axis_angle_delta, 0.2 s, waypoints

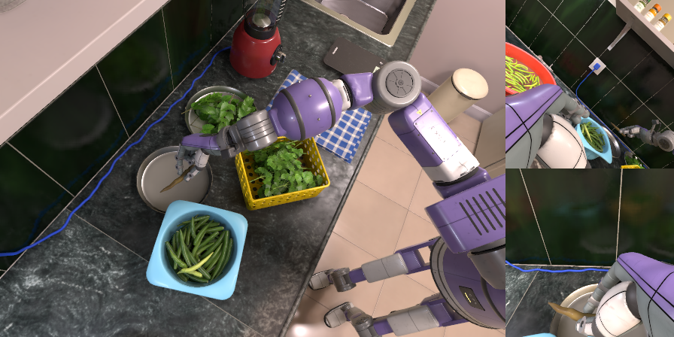R 600 -523 143, 48 33 -81, 48 -88 -8, 0, tips 17 37 125, 16 59 125, 7 44 68, -10 41 60. L 449 47 298, -28 -93 -24, -96 28 3, 96, tips 15 12 123, 21 -106 124, 4 -106 125, -13 -107 122. Camera 648 -239 824, -28 -32 -90, -92 37 15

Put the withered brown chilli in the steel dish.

right position: 0.9 -4.0 -2.2; rotation: 0.14 -0.06 -0.99 9.4; gripper: 0.0; thumb: 0.1 0.5 -0.1; index: 0.0 -0.5 -0.1; middle: 0.0 0.0 0.0; ring: 0.0 0.0 0.0
left position: 0.0 0.0 0.0
